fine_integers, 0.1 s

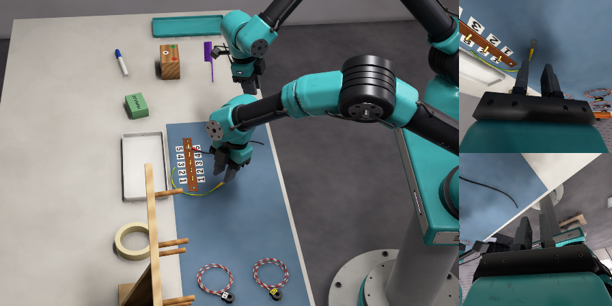R 597 -152 942, -23 5 -97, -39 -92 4, 17. L 671 97 862, 19 12 -97, -75 66 -6, 24. Camera 724 1271 2131, -4 -70 -71, -100 1 4
59659,-15245,94160,-30525,6315,3687,1703,67064,9668,86205,-12180,26515,500,2439

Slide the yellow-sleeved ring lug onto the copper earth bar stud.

59661,-15247,94155,-30521,6315,3692,1703,67963,9314,84303,-11517,26845,1316,2439
